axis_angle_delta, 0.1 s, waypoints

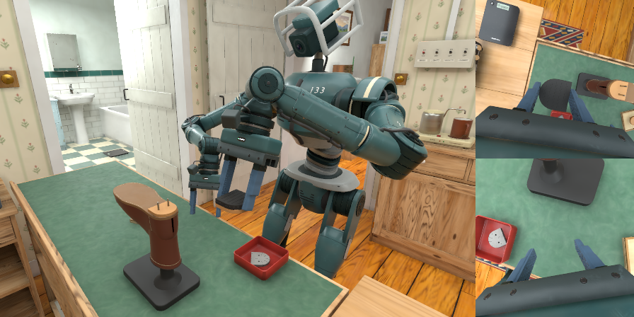R 451 -106 884, 31 21 -93, 52 -85 -2, 75. L 605 196 1099, 36 2 -93, 3 -100 -1, 54. Base. Camera 923 530 1335, -66 -68 -33, -72 70 0

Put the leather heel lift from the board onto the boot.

right position: 1.2 -5.4 0.1; rotation: -0.16 0.04 -0.99 3.0
left position: 0.0 0.0 0.1; rotation: -0.32 -0.34 -0.89 0.1; gripper: 4.4
base: 0.0 0.0 0.0
